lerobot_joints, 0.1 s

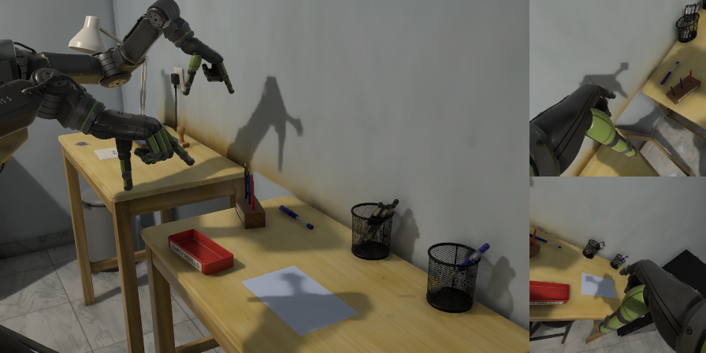R joints 83 81 -76 141 44 -68 68, 436 -270 247, 34 1 -94, 94 1 34, 72, tips 15 -12 123, 16 105 124, 6 44 75, -10 40 69, -22 39 63. L joints 75 48 -47 104 59 -97 41, 534 251 292, 0 0 -100, -100 0 0, 72, tips 15 12 123, 16 -105 124, 6 -43 75, -10 -40 66, -21 -39 60. Torso joints 363. Base. Camera 528 -1226 564, 9 94 -33, 99 -11 -2
{"right_j1.pos": 82.7, "right_j2.pos": 81.1, "right_j3.pos": -75.7, "right_j4.pos": 141.2, "right_j5.pos": 43.8, "right_j6.pos": -68.2, "right_j7.pos": 67.9, "right_grip.pos": 75, "right_thumb_x.pos": 15.2, "right_thumb_y.pos": -12.2, "right_thumb_z.pos": 123.0, "right_index_x.pos": 15.6, "right_index_y.pos": 105.2, "right_index_z.pos": 123.9, "right_middle_x.pos": 6.1, "right_middle_y.pos": 43.6, "right_middle_z.pos": 75.3, "right_ring_x.pos": -10.4, "right_ring_y.pos": 40.2, "right_ring_z.pos": 68.6, "right_little_x.pos": -21.8, "right_little_y.pos": 38.5, "right_little_z.pos": 63.0, "left_j1.pos": 75.1, "left_j2.pos": 47.8, "left_j3.pos": -46.5, "left_j4.pos": 103.8, "left_j5.pos": 59.0, "left_j6.pos": -97.4, "left_j7.pos": 41.0, "left_grip.pos": 75, "left_thumb_x.pos": 15.2, "left_thumb_y.pos": 12.3, "left_thumb_z.pos": 123.0, "left_index_x.pos": 15.6, "left_index_y.pos": -105.5, "left_index_z.pos": 123.8, "left_middle_x.pos": 6.2, "left_middle_y.pos": -43.3, "left_middle_z.pos": 74.6, "left_ring_x.pos": -10.2, "left_ring_y.pos": -40.1, "left_ring_z.pos": 66.0, "left_little_x.pos": -21.1, "left_little_y.pos": -38.7, "left_little_z.pos": 60.1, "t1.pos": 362.8, "forward.pos": 0.0, "left.pos": 0.0, "turn_left.pos": 0.0}

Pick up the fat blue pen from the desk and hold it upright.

{"right_j1.pos": 82.7, "right_j2.pos": 81.1, "right_j3.pos": -75.7, "right_j4.pos": 141.2, "right_j5.pos": 43.8, "right_j6.pos": -68.1, "right_j7.pos": 67.9, "right_grip.pos": 74, "right_thumb_x.pos": 14.9, "right_thumb_y.pos": -12.0, "right_thumb_z.pos": 123.1, "right_index_x.pos": 15.5, "right_index_y.pos": 105.6, "right_index_z.pos": 124.0, "right_middle_x.pos": 6.2, "right_middle_y.pos": 43.3, "right_middle_z.pos": 74.6, "right_ring_x.pos": -10.4, "right_ring_y.pos": 40.6, "right_ring_z.pos": 66.4, "right_little_x.pos": -21.5, "right_little_y.pos": 38.9, "right_little_z.pos": 61.2, "left_j1.pos": 75.1, "left_j2.pos": 47.8, "left_j3.pos": -46.5, "left_j4.pos": 103.8, "left_j5.pos": 59.0, "left_j6.pos": -97.4, "left_j7.pos": 41.0, "left_grip.pos": 75, "left_thumb_x.pos": 15.1, "left_thumb_y.pos": 12.0, "left_thumb_z.pos": 123.1, "left_index_x.pos": 15.7, "left_index_y.pos": -105.7, "left_index_z.pos": 124.2, "left_middle_x.pos": 6.2, "left_middle_y.pos": -43.3, "left_middle_z.pos": 74.5, "left_ring_x.pos": -10.4, "left_ring_y.pos": -40.3, "left_ring_z.pos": 66.4, "left_little_x.pos": -20.7, "left_little_y.pos": -38.7, "left_little_z.pos": 60.0, "t1.pos": 362.8, "forward.pos": 0.0, "left.pos": 0.0, "turn_left.pos": 0.0}
